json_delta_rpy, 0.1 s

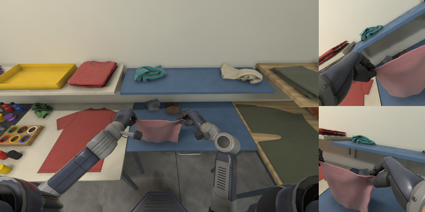R 456 -103 1077, 34 58 -74, 91 0 42, 0, tips 14 40 125, 21 51 126, 6 51 125, -13 47 122, -28 49 110. L 454 127 1077, 41 -17 -90, -91 0 -42, 0, tips 15 -39 125, 22 -50 126, 5 -48 126, -13 -47 122, -28 -49 109. Base. Head 0 48. Camera 111 1 1567, 67 0 -74, 0 -100 0

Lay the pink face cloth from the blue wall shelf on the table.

{"right": {"position": {"x": 7.1, "y": 0.2, "z": -7.1}}, "left": {"position": {"x": 7.3, "y": 0.1, "z": -7.3}}}
